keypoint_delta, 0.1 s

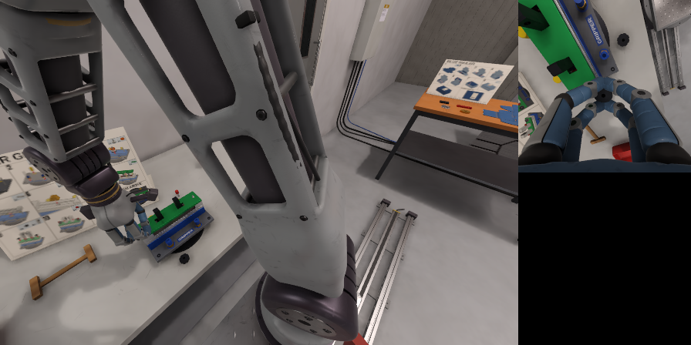R -316 430 243, 0 100 0, 39 0 -92, 0, tips 20 -5 146, 18 2 146, -18 3 145, -18 -3 146. Base. Camera 564, 0 66 75, 100 0 0

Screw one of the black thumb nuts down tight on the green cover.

R486490523491501498511501502t499508497i500489494m500489495r500512494 B500500500
